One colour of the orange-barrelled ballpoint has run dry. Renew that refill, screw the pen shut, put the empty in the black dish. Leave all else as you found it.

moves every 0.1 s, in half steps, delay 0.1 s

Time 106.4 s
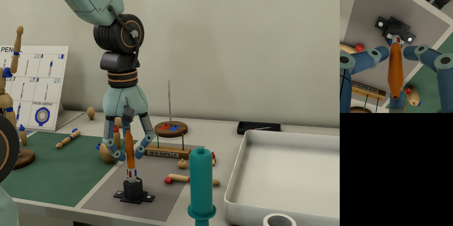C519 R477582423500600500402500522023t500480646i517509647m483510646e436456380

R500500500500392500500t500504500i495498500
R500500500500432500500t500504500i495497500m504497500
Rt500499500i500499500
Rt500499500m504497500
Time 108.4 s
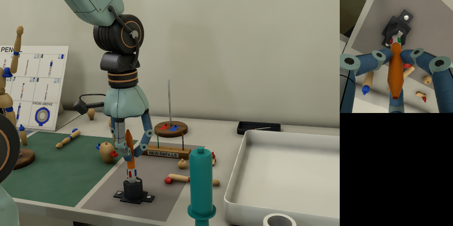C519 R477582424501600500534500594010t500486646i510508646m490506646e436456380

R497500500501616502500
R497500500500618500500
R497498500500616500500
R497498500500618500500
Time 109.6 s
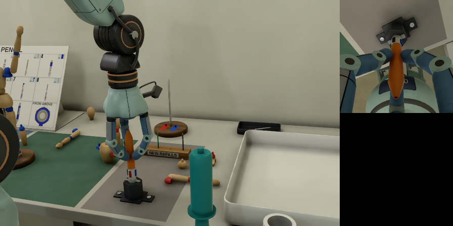C519 R477582423500600500516500401010t500486646i510508646m490507646e436456380

R500500503502608499500t500499500i501501500m499501500
R500500503502568499500t500497500i502502500m497502500
R500500500500526500500t500495500i503502500m496502500
R500500500
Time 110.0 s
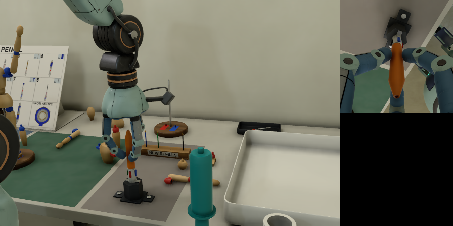C519 R477582424500600501455501411015t500484646i513510647m488509646e436456380

Rt500499500m498501500
R500500500500490500500t500499500i503500500m498501500
R500500500500450500500m498500500
R500500500500408500500
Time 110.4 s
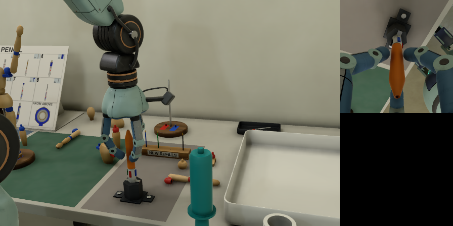C519 R477582423500600501462501408021t500481646i515511647m485510646e436456380

R500500500500388500500m498500501
R500500500500384500500
R500500500500382500500
R502500499500384500500
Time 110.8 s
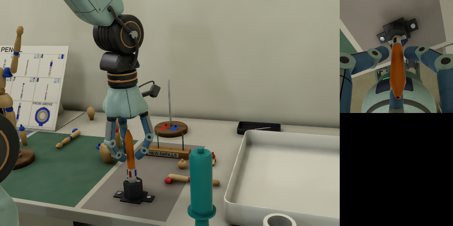C519 R477582424500600501542500409023t500480646i517511647m483510647e436456380

R502500499500382500500i501499500
R500500500499382498500
R500500500499384498500
R500500500500384500500
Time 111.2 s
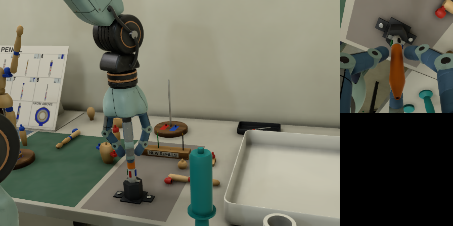C519 R477582423501600500597499474023t500480646i517510647m483510647e436456380

R500500500500384500500
R500500500500384500500
R500500500498384501500
R500500500498382501500
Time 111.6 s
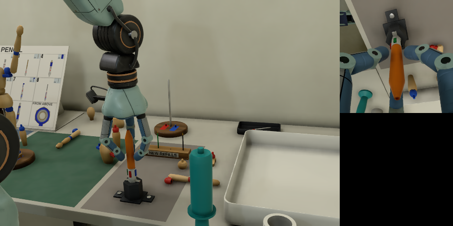C519 R477582423500600501582499558023t500480646i518510647m483510647e436456380

R500500500500382500500
R500500500500382500500
R500500500499382498500
R500500500499382498500
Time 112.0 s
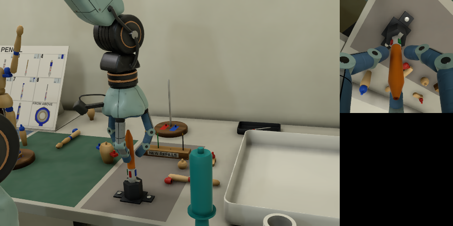C519 R477582423500600500507500600023t500480646i518510647m483510647e436456380

R500500500500384500500
R500500500500382500500
R500500500500384500500
R500500500500386500500
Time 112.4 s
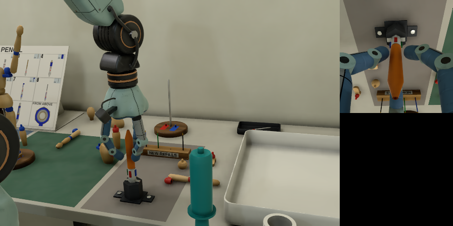C519 R477582423500600501428500569023t500480646i518510647m483510647e436456380

R500500500500382500500
R500500500499384498500t500504501i495497500m505497500
R500500500499382498500
R500500500500392500500t500505500i494497500m505497500
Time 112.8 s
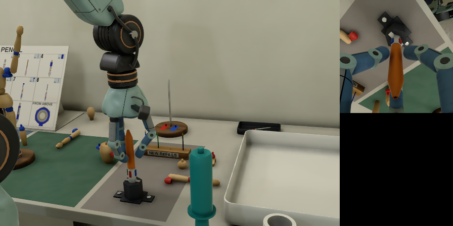C519 R477582423500600500402500479017t500483647i515508647m486508647e436456380

R500500500500432500500t500506499i494497499m505497499
R500500500500476500500t500502499i498499499m505497499
Rt500505498i494496497m506497497
Rt500512494i485491491m515492491
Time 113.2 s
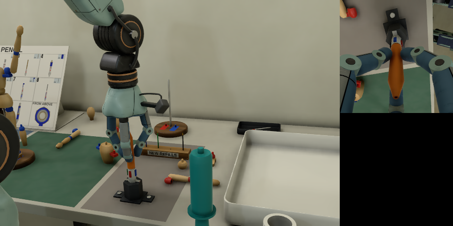C519 R477582423500600500413500450013t500485647i513508648m488507647e436456380

R500500500500508500500t500515492i481489488m518490488
R500500500500548500500m517490489
R500500500500592500500
R500498500500614500500t500514493i481489488m517490489
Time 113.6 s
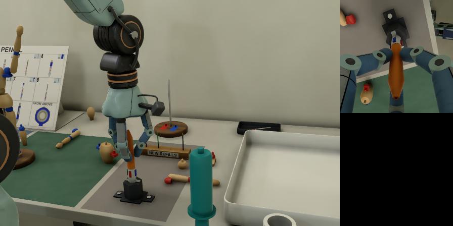C519 R477582423500600500404500473010t500486646i512507647m489507646e436456380

R500498500500616500500t500516492i479488486m519488487
R500498500500616500500t500518490i477487484m521487485
R500498500500616500500i476486483m522486484
R500500500500618500500t500519489
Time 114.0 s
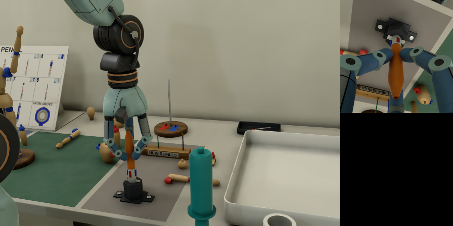C519 R477582423500600500424500565010t500486646i511506647m489506646e436456380

R500498500500618500500
R500498500503618500500
R499498498503618500500
R499498498500618500500
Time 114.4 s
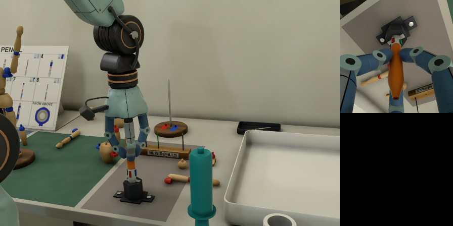C519 R477582423500600501490499599010t500486646i511506647m489506646e436456380

R498500501498618501500
R498498501500616500500
R499498498500616500500
R499498498501618502500
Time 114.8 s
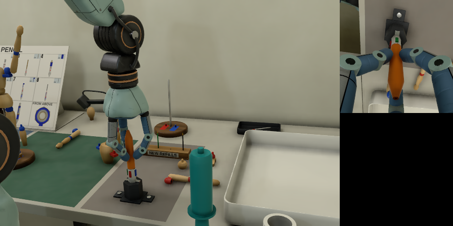C519 R477582423500600500578500563010t500487646i511507647m489506646e436456380

R498498501501618502500
R498498501500616500500
R497498500500616500500
R498498501500618500500
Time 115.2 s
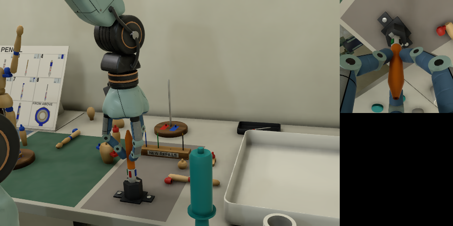C519 R477582423500600500600500491010t500487646i511507647m489506646e437456380

R498498501500618500500
R498498501500618500500t500518490m523486483
R498498501502616499500
R498498501502616499500
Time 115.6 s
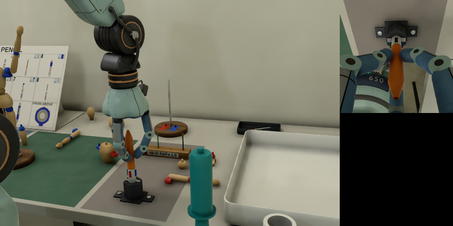C519 R477582423500600500557500418010t500487646i511507647m489506646e437456380

R498498501500616500500t500514493i482489488m518489488
R498498501500616500500t500505498i493496497m506496497
R498498501500608500500t500499500i501501500m499500500
R500498500500568500500t500497500i502502500m497501500
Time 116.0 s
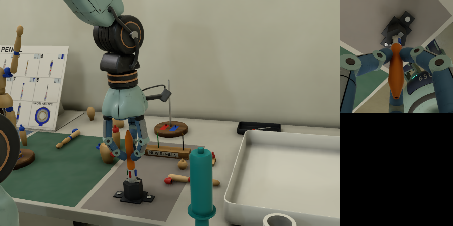C519 R477582423500600500474500404011t500486647i512507647m489507647e436456380

R500500500500524500500t500495499i503502499m496502499
hold
Rt500499500m497501500
R500500500500492500500t500500501i502501500m498501500
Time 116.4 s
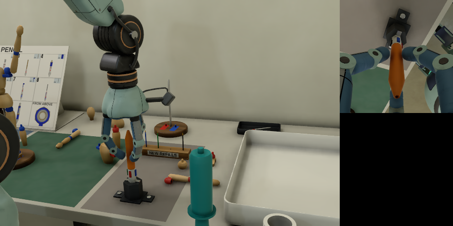C519 R477582423500600500455500411020t500481646i515509646m485509646e436456380

R500500500500454500500
R500500500500412500500t500499500m499501500
R500500500500394500500m499501501
R500500500500390500500
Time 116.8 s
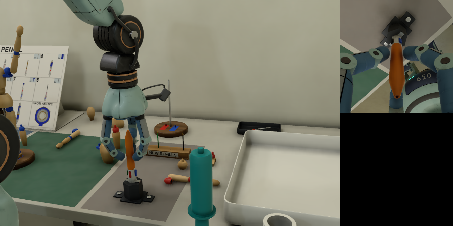C519 R477582423500600500507500400022t500481647i517510647m484510646e436456380

R500500500500386500500
R500500500500388500500
R500500500500388500500
R500500500500390500500
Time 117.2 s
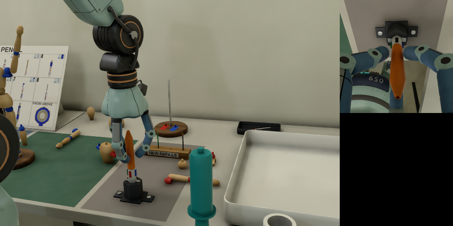C519 R477582423500600501573500431023t500481646i517510647m483510647e436456380

R500500500500390500500
R501500502500390500500
R501500502500388500500
R500500500500386500500
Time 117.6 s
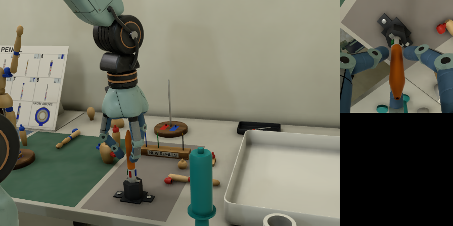C519 R477582424500600501600500507023t500481646i517510647m483510647e436456380

R500500500499388498500
R500500500499390498500
R500500500500388500500
R500500500500388500500
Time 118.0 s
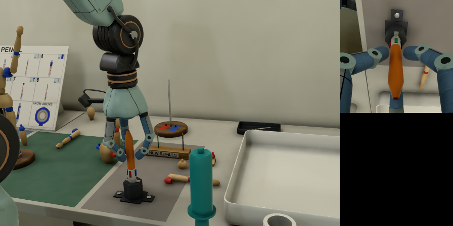C519 R477582424500600501562499579023t500481646i517510647m483510647e436456380

R502500499500388500500
R500500500499388498500
R500500500499388498500
R500500500500390500500
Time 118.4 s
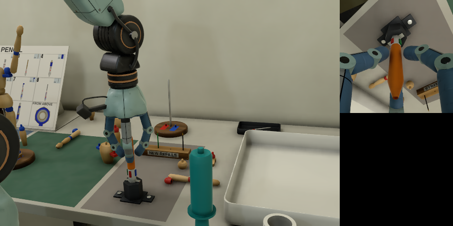C519 R477582424500600501482499598023t500481646i517510647m483510647e436456380

R500500500500390500500
R500500500499388498500
R500500500499390498500
R500500500500388500500t500505500i496498500m505497500
